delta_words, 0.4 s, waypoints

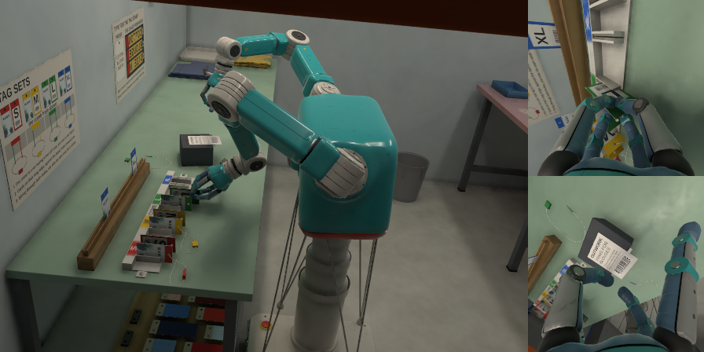R -130 602 1645, -20 97 -15, 98 19 -5, 13, tips 0 -13 111, 94 0 111, 0 13 111, -96 0 108. L -149 745 1284, -78 62 -4, 42 57 71, 0, tips 0 6 123, 7 0 122, 0 -7 123, -7 0 123. Base. Camera 788, 4 46 89, 100 -8 0

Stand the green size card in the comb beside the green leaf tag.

R right 0 open 1t500499500i503500497m500500500r500500500 L right 0 open 6t500504500i504500500m500496500r496500501 B500500500
